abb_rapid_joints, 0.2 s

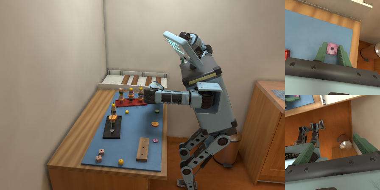R joints 88 118 -10 135 -37 115 -142, 157 -396 1195, 0 0 -100, 1 -100 0, 110. L joints 113 -1 -106 103 -117 33 31, 356 -222 909, 4 -71 -70, -100 -5 0, 31. Torso joints 422. Base. Camera 338 1461 1761, 8 -89 -45, -99 -10 2
T_ROB_R: MoveAbsJ [88.4,118.0,-10.0,134.8,-37.2,115.3,-141.8], vmax, fine, tool0;
T_ROB_R: g_MoveTo 110.0;
T_ROB_L: MoveAbsJ [113.3,-0.5,-105.8,102.6,-117.5,33.1,31.3], vmax, fine, tool0;
T_ROB_L: g_MoveTo 30.7;
Set_torso [422.5];
Set_base [0.0,0.0,0.0];

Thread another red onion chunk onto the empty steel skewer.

T_ROB_R: MoveAbsJ [88.3,118.1,-9.7,134.7,-37.0,115.4,-141.8], vmax, fine, tool0;
T_ROB_L: MoveAbsJ [116.7,0.4,-105.2,104.1,-114.3,32.8,31.0], vmax, fine, tool0;
T_ROB_L: g_MoveTo 27.9;
Set_base [-0.1,0.0,0.0];
